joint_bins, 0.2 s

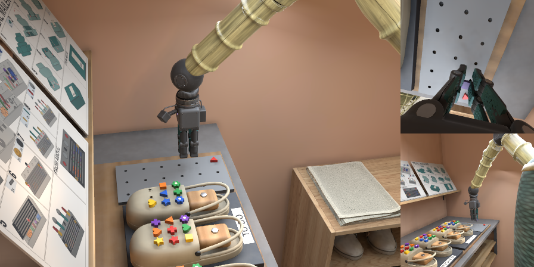R joints 138 16 -15 94 -2 -42 -33, 754 -494 86, 0 0 -100, 22 -98 0, 16. Torso joints 606. Camera 657 692 870, 4 -85 -52, -100 -5 0

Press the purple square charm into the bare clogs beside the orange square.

133 118 132 126 132 119 133 23 128
